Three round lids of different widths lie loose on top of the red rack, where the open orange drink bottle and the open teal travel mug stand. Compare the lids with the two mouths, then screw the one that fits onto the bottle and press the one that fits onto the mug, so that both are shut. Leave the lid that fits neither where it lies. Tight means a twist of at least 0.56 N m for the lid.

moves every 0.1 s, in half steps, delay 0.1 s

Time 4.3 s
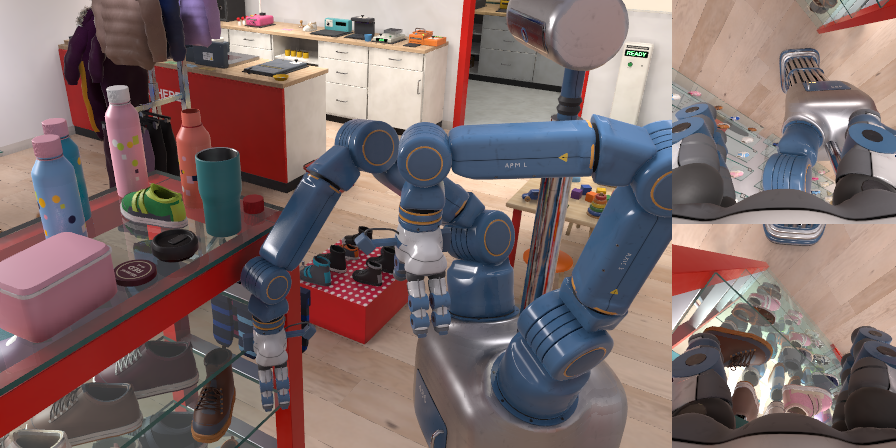C527 R466705494500600500519500402115t500428616i515570617m485570617e512600529 L526628446500600500481500598115t500572616i515429617m485429617e603575438

hold
R508500497
R520500493
R538498488
R558498481
R558498481
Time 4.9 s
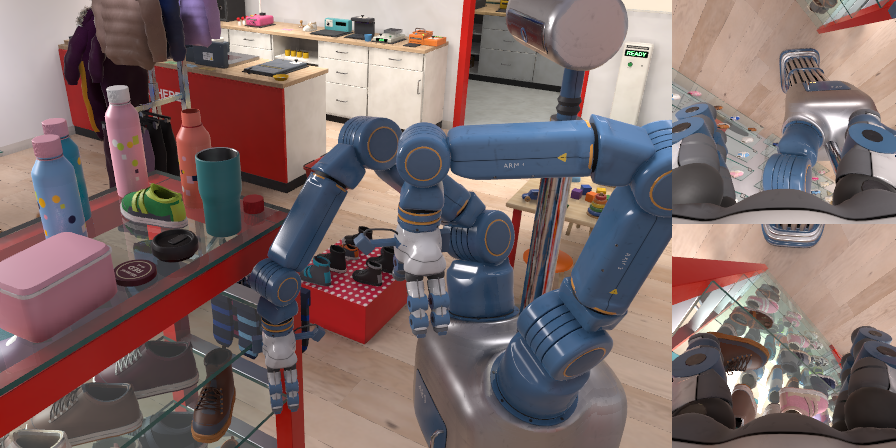C527 R474705491500600500519500402115t500428616i515570617m485570617e516597528 L526628446500600500481500598115t500572616i515429617m485429617e603575438

R541498485
R523500492
hold
hold
R500500500
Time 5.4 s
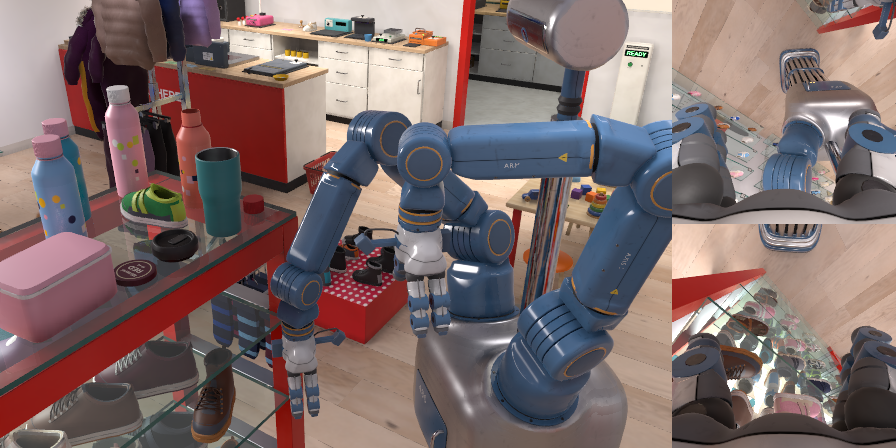C527 R480705489500600500519500402115t500428616i515570617m485570617e518595526 L526628446500600500481500598115t500572616i515429617m485429617e603575438

hold
hold
R500498500 L502498501
R500488500e501488498 L502488501e502488501
R500470500e501470498 L500470500e500470500
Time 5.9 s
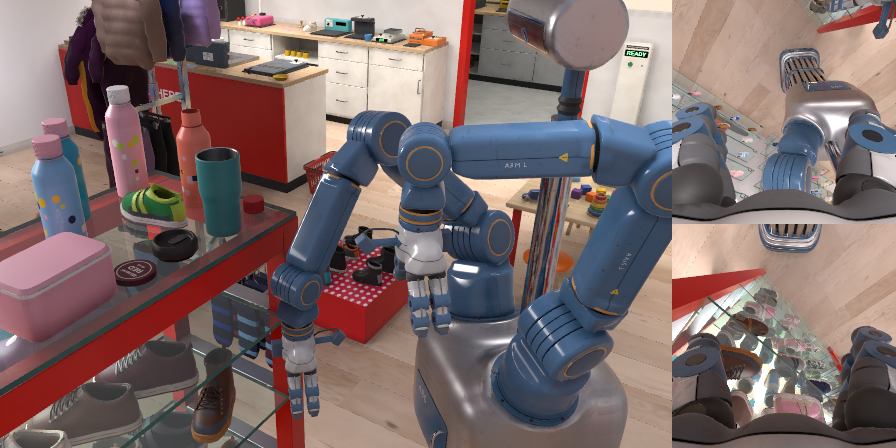C527 R480704489500600500519500402115t500428616i515570617m485570617e518594526 L526626446500600500481500598115t500572616i515429617m485429617e603574438

R502458501e500458500 L500458500e500460500
R502454501e501456503 L502454501e500458500
R502456501e502458501 L502456501e500460500
R500466500e497464497 L500466500e500460500
R500484500e497480497 L500484500e500476500
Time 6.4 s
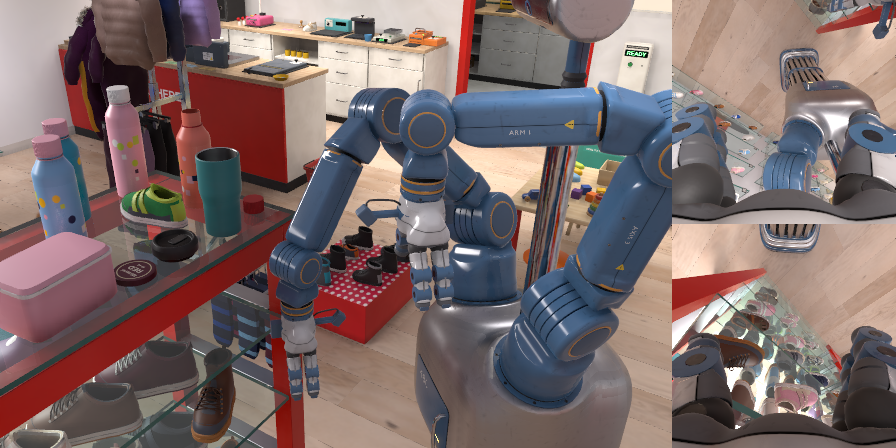C527 R480693489500600500519500402115t500428616i515570617m485570617e518582526 L526615447500600500481500598115t500572616i515429617m485429617e603563438

hold
hold
hold
hold
R506488502499500502500t500501500i500498500m500498500 Lt500499500i500502500m500502500
R511476505t500507500i500493500m500493500 Lt500493500i500507500m500507500
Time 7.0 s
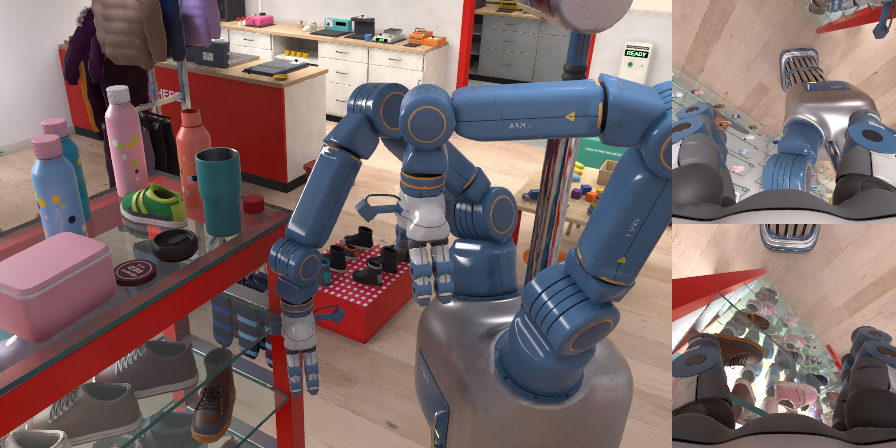C527 R480692489500600500519500402115t500428616i515570617m485570617e519581527 L526615446500600500481500598115t500572616i515429617m485429617e603562438

R517456512498498506500t500512500i500488500m500488500 Lt500488500i500512500m500512500
R525436517495498507500t500511500i500489500m500489500 Lt500489500i500511500m500511500
R528414525494498508500t500510499i500490499m500490499 Lt500489499i500511499m500511499
R524398534495496511500t500508500i500494500m500494500 L501498503t500489499i500511499m500511499
R520392539494496513500t500508501i500494501m500494501 L495498511t500489500i500511500m500511500
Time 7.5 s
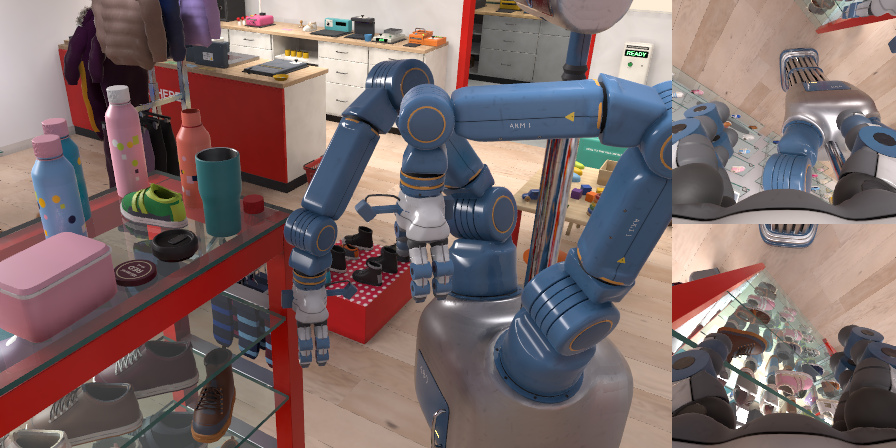C527 R486675494493600496521498402091t500442616i515556618m485556618e533569540 L526615446500600500481500598091t500558616i515444617m485444617e603562438

R516392544494496515500t500501500i500499500m500499500 L489500521499502502500t500488500i500512500m500512500
R511392546495494517500t500501500i500499500m500499500 L474502539500502504500t500488500i500512500m500512500
R505392550494494519500t500514499i500489500m500489500 L464502559501502507500t500497500i500501500m500501500
R499394554491494522500t500500499i500500499m500500499 L452504577501504509500t500491499i500507499m500507499
R495398557486492527500t500505500i500496500m500496500 L443504593500508511500t500498500i500502500m500502500
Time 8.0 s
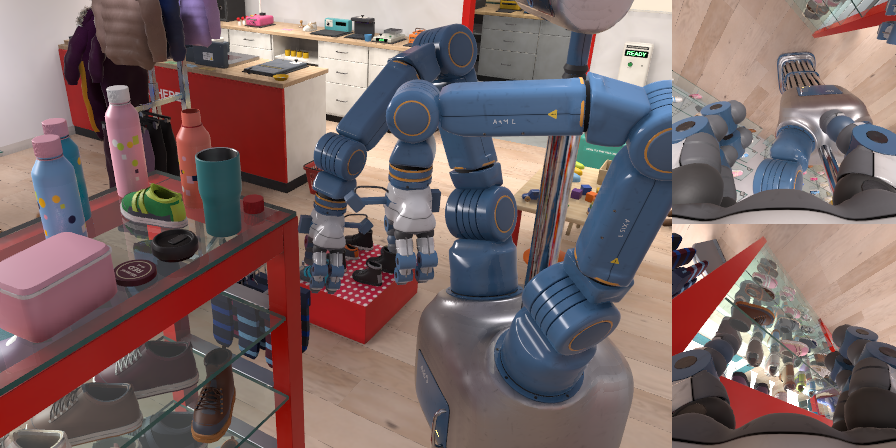C527 R489644507477597489526495404076t500451617i515549618m485549618e557563564 L519615457496600500482499598065t500544616i515457617m485457617e594562435

R488402562483490534500t500496499i500502499m500502499 L438504599500508515500t500495500i500505500m500505500
R479408569481488540500 L438504599501508518500t500491498i500507499m500507499
R469418576478488545500 L438504599501510518500t500479493i500517496m500517496
R461428581475488548500t500498500i500501500m500501500 L438504599501510518500t500497500i500503500m500503500
R450440585475486548500e550550576 L437506601500510520500t500506502i500497501m500497501
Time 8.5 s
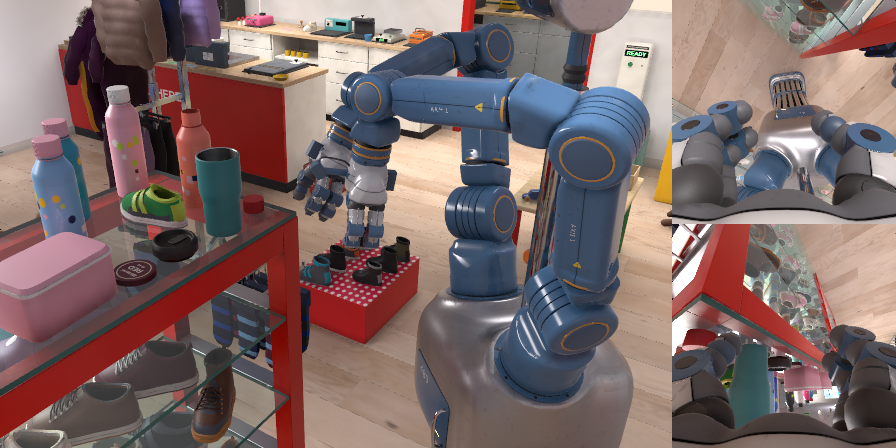C527 R484619526445578468540490409079t500449616i515550617m485550617e580570586 L503616485482598501491497600039t500530613i515468616m485468616e569565435

R441448588477486549500e524558580 L435506600498510519500
R433454589478490547500e501566583 L435504600498510519500
R431460590478492545500e482580588 L435504600498510519500
R429464589479492543500 L438506599498508519500
R428466587483494540500 L438506599498508519500
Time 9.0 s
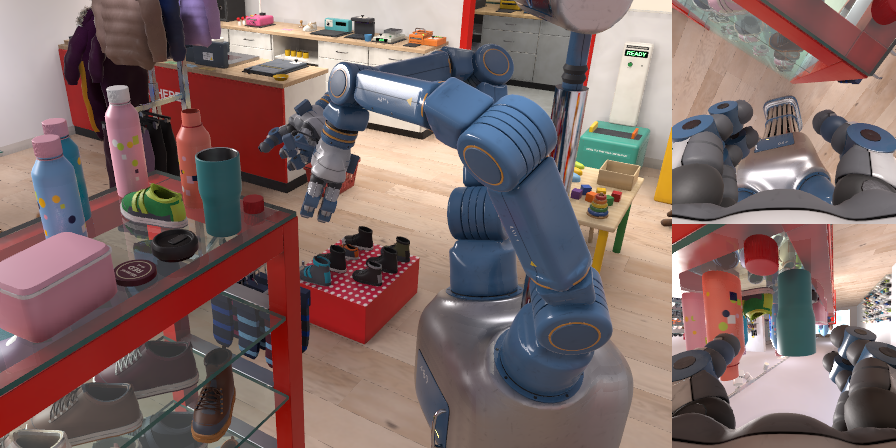C527 R467606551424538448554492416081t500448616i515551617m485551617e579592611 L486618513466594503501497600053t500539616i515463617m485463617e546571451

R425468583484496537500 L437504597497508516500
R425472579486496533500 L438504593498508514500
R433476565489498526500 L446504581499506513500
R446480551491500520500 L457502564499504508500
R464484533494500515500 L472500540499502506500
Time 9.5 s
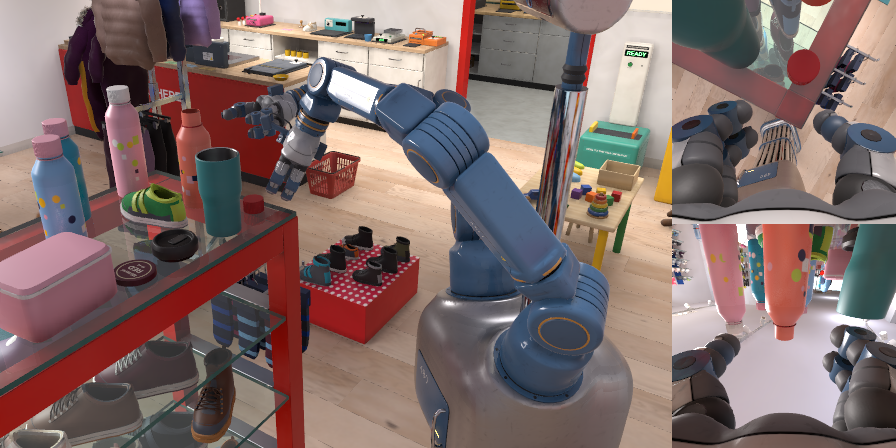C527 R447598572419506441559499419081t500448616i515551617m485551617e561619624 L470620539455589504507499600054t500539616i515463617m485463617e535581474

R481488518497500507500 L486498522
R494492508498502504500 L496498509
L500498500499500502500
hold
hold
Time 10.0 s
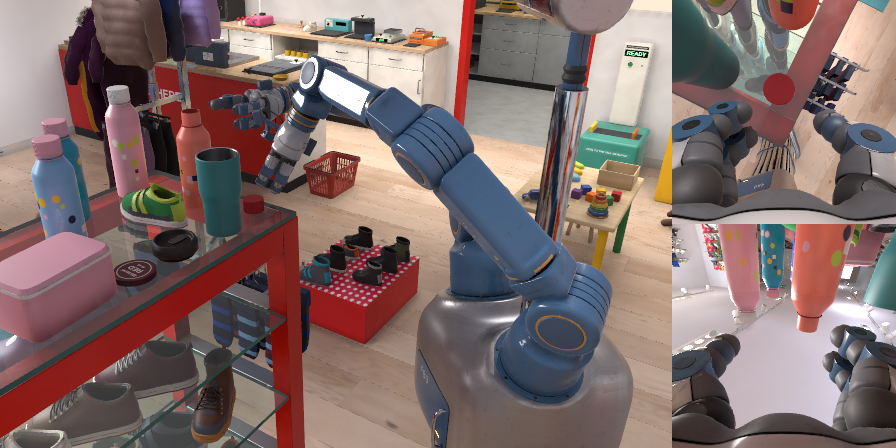C527 R443596576419500441559500419081t500448616i515551617m485551617e558623624 L467620544453588504508500600054t500539616i515463617m485463617e534583478

L496506500e491506496
L489514500
L478528499
L470538500
L468544499
